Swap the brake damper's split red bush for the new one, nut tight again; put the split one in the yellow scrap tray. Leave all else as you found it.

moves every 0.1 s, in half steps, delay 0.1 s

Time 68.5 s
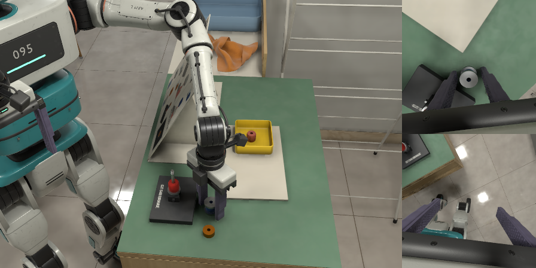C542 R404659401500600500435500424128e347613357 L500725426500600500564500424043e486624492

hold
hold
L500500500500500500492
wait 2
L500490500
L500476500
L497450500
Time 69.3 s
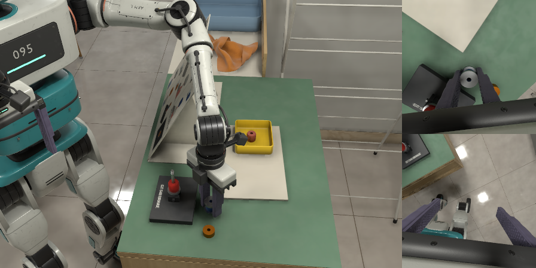C542 R404659401500600500435500424128e347613357 L500723426500600500564500424034e486624492

L493430502
L486416504
L475416508e496446520
L462420513e494442523
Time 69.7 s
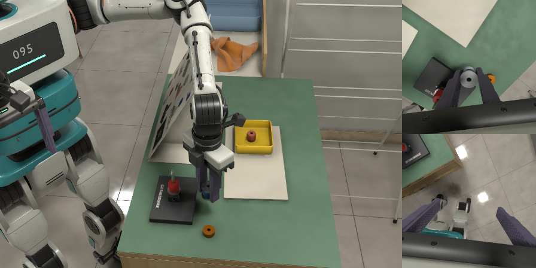C542 R404659401500600500435500424128e347613357 L498707427500600499564499424034e486616496

L449428518e494448526
L437440521e493454528
L430456523e493460525
L433480523
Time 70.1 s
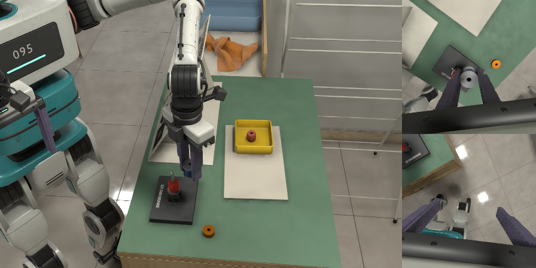C542 R404659401500600500435500424128e347613357 L486693431500600499564499424034e485604502

L444500519
L468510510
L490510502
L500508500
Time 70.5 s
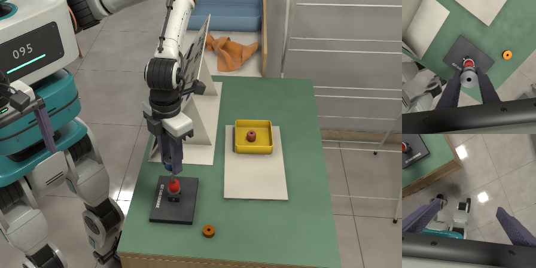C542 R404659401500600500435500424128e347613357 L476692434500600500564500424034e484600505

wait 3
L500500500
L500502500
L500506500
L500510500
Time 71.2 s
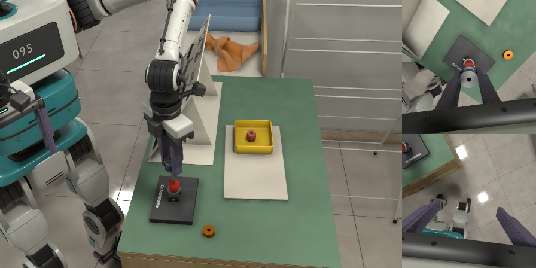C542 R404659401500600500435500424128e347613357 L476693434500600500564500424034e484601504

L500510500
L500510500
L500510500
L500510500
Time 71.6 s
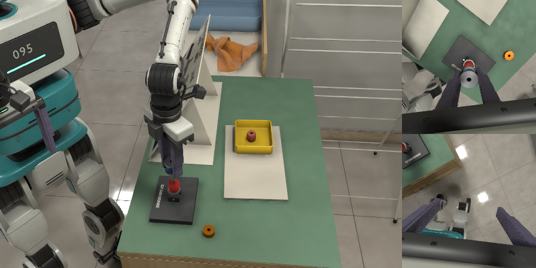C542 R404659401500600500435500424128e347613357 L476696434500600500564500424034e484602504

L500510500
L500510500
L500510500
L500510500
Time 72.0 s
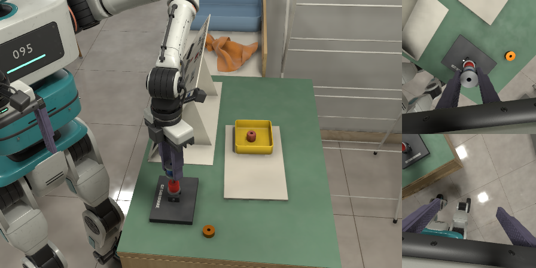C542 R404659401500600500435500424128e347613357 L476698434500600500564500424034e485603503

L500512500
L498512499
L500512500
L500512500
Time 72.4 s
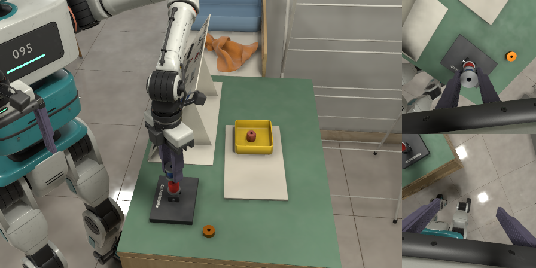C542 R404659401500600500435500424128e347613357 L476700434500600500564500424034e485604503

L500510500
L500510500
L500510500
L500510500
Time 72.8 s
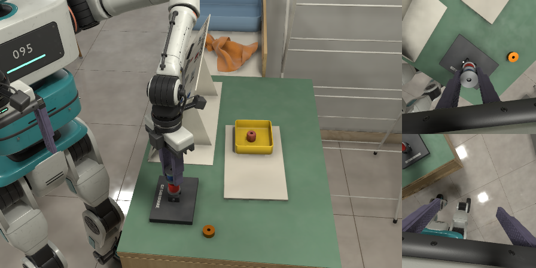C542 R404659401500600500435500424128e347613357 L476703434500600500564500424034e485605502

L500510500e497496495
L500510500e497496495
L500508500e500502497
L500504500e501504498
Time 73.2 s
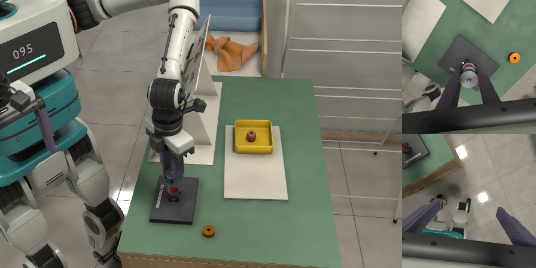C542 R404659401500600500435500424128e347613357 L476705434500600500564500424034e485605501

hold
hold
hold
L500500500500500500520
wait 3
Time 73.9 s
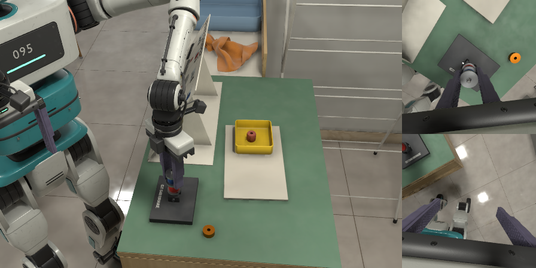C542 R404659401500600500435500424128e347613357 L476706434500600500564500424034e485606501

hold
hold
hold
hold
L500480500
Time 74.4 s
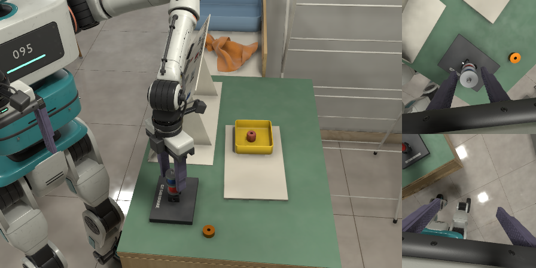C542 R404659401500600500435500424128e347613357 L476706434500600500564500424054e485606501

L500460500
L500446500
L503444497
L518454478
